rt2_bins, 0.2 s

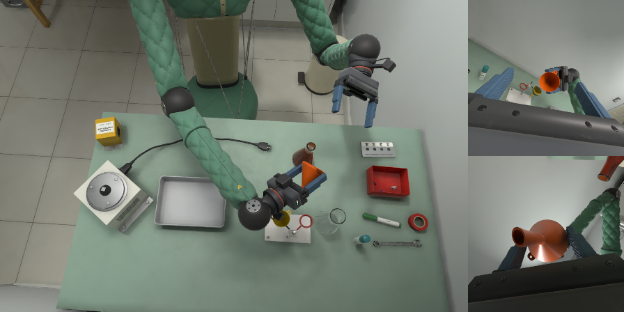R 849 265 308, -52 85 -12, -63 -47 -62, 71. L 720 381 391, 94 -31 -13, -22 -86 45, 110. Camera 1094 29 1149, -35 2 -94, 8 100 -1

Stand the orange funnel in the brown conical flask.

0 108 149 141 144 151 127 106 133 119 123 123 128 130 0
